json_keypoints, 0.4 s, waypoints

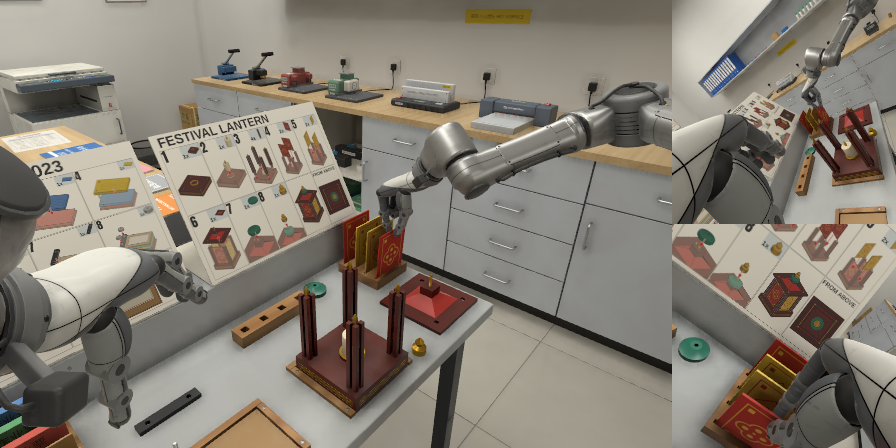R 707 -250 132, 0 0 -100, 100 1 0, 0, tips 17 40 134, 18 59 136, 7 47 80, -11 44 71. L 522 352 304, 17 -29 -94, -48 81 -34, 104, tips 9 10 133, 25 -112 135, 6 -113 135, -11 -113 131. Base. Camera 187 463 584, 63 -64 -45, -72 -69 -2
{"right": {"points": [706.1, -249.4, 251.9, 696.6, -249.6, 131.9, 716.6, -249.5, 132.0], "thumb": [16.9, 40.4, 134.2], "index": [17.8, 59.1, 136.0], "middle": [6.8, 47.4, 80.0], "ring": [-10.7, 43.7, 71.4]}, "left": {"points": [501.3, 387.0, 416.7, 492.4, 402.1, 282.9, 551.3, 301.7, 324.8], "thumb": [8.8, 10.0, 133.1], "index": [24.9, -112.4, 134.9], "middle": [6.5, -112.7, 135.3], "ring": [-11.4, -113.2, 131.3]}, "base": [0.0, 0.0, 0.000]}

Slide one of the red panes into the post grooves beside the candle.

{"right": {"points": [706.2, -249.7, 270.4, 696.7, -249.9, 150.3, 716.7, -249.7, 150.4], "thumb": [18.9, 58.1, 127.7], "index": [21.6, 38.7, 128.2], "middle": [6.8, 47.4, 77.0], "ring": [-10.7, 43.7, 68.4]}, "left": {"points": [501.3, 387.0, 416.7, 492.4, 402.2, 282.9, 551.3, 301.8, 324.8], "thumb": [8.8, 9.9, 133.1], "middle": [6.5, -112.6, 135.3], "ring": [-11.4, -113.1, 131.3]}, "base": [-0.1, 0.0, 0.000]}
